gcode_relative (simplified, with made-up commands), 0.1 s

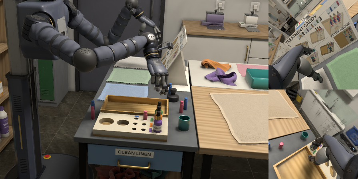R 633 -294 130, 3 -6 -100, 50 -86 7, 29, tips 15 25 125, 24 69 126, 7 69 126, -10 40 66, -21 39 60. L 531 302 200, 0 0 -100, -100 0 0, 96, tips 15 12 123, 21 -106 124, 4 -106 125, -12 -107 122, -28 -104 102. Base. Camera 656 -1675 689, -9 92 -38, 99 11 4

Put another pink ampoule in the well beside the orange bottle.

T1 G91 G1 X16.3 Y10.8 Z-2.6 A-0.2 B0.0 C1.9 S28.8
